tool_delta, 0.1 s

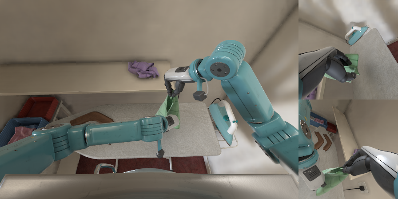R 85 390 307, 0 100 0, -74 0 67, 0, tips 15 41 125, 21 49 125, 8 48 126. L 73 565 255, -15 95 27, -87 0 -49, 28, tips 15 -25 124, 21 -69 125, 4 -69 125. Base. Head 0 54. Camera 1698, 0 81 58, 100 0 0

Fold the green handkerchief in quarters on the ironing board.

R500500500500500500500t504533483i497480489m497489494 L500500500500500500490t500495500i500505500m500505500 B500500500
